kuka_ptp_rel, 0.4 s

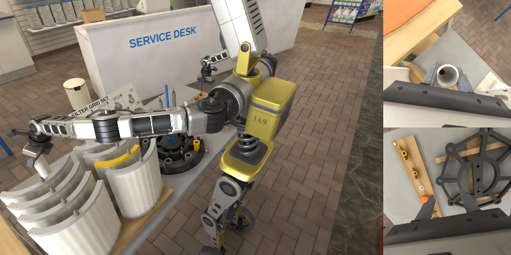R joints 88 55 -122 67 -77 60 -82, 486 -436 122, 0 0 -100, -100 -1 0, 60. L joints 92 51 -114 39 -86 47 27, 613 589 250, 44 30 -85, 56 -83 0, 41. Torso joints 485. Base. Camera -227 696 887, 46 -62 -63, -81 -59 0

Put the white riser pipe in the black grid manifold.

L: PTP_REL {A1 5.97, A2 1.29, A3 0.16, A4 2.42, A5 -1.80, A6 5.32, A7 0.01}
L: GRIP(30.9)
